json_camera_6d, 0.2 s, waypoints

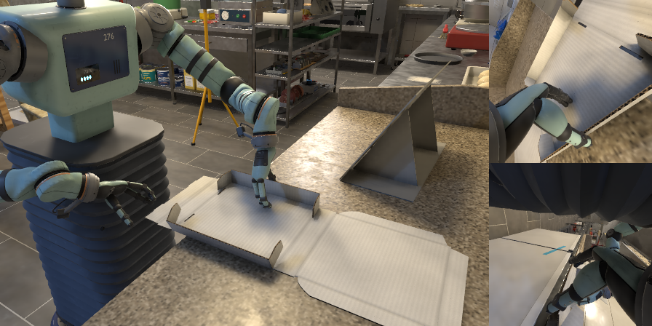R -249 113 913, 74 66 11, 35 -51 78, 77, tips 13 -6 105, 18 82 106, 4 84 105. L 60 73 938, 34 76 55, 30 -65 70, 66, tips 11 2 105, 16 -76 106, 3 -77 105. Base. Camera 516, -1 -89 -45
{"right": {"position": [-0.249, 0.113, 0.913], "rotation": [-0.576, 0.542, 0.611, 0.348, -0.514, 0.784], "gripper": 0.077, "thumb": [0.013, -0.006, 0.105], "index": [0.018, 0.082, 0.106], "middle": [0.004, 0.084, 0.105]}, "left": {"position": [0.060, 0.073, 0.938], "rotation": [-0.890, 0.070, 0.450, 0.304, -0.645, 0.701], "gripper": 0.066, "thumb": [0.011, 0.002, 0.105], "index": [0.016, -0.076, 0.106], "middle": [0.003, -0.077, 0.105]}, "base": [0.000, 0.000, 0.000]}

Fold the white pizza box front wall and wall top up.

{"right": {"position": [-0.241, 0.135, 0.919], "rotation": [-0.589, 0.525, 0.615, 0.362, -0.508, 0.781], "gripper": 0.076, "thumb": [0.013, -0.006, 0.105], "index": [0.018, 0.084, 0.105], "middle": [0.004, 0.084, 0.105]}, "left": {"position": [0.063, 0.082, 0.944], "rotation": [-0.891, 0.065, 0.450, 0.296, -0.668, 0.682], "gripper": 0.049, "thumb": [0.013, -0.009, 0.106], "index": [0.018, -0.073, 0.106], "middle": [0.003, -0.076, 0.105]}, "base": [0.000, 0.000, 0.000]}
